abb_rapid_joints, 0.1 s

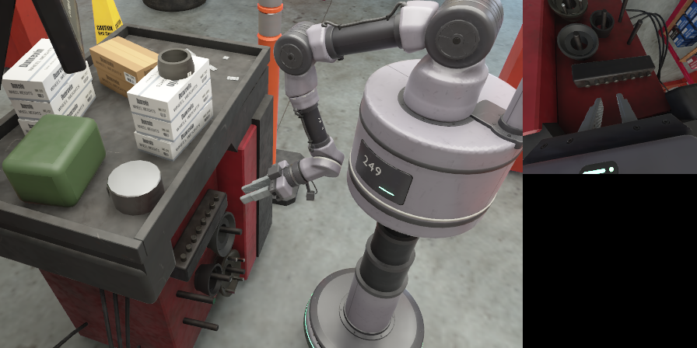R joints 66 106 100 6 -97 20, 293 -330 782, 67 -51 -54, 63 77 4, 32. Torso joints 350. Camera 753 394 1686, -42 -59 -69, -82 57 1
MoveAbsJ [65.5,105.6,100.3,5.9,-96.9,20.2], vmax, fine, tool0;
g_MoveTo 31.5;
Set_torso [349.9];

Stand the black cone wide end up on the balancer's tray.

MoveAbsJ [65.5,104.9,101.3,6.2,-97.3,20.3], vmax, fine, tool0;
Set_torso [325.6];
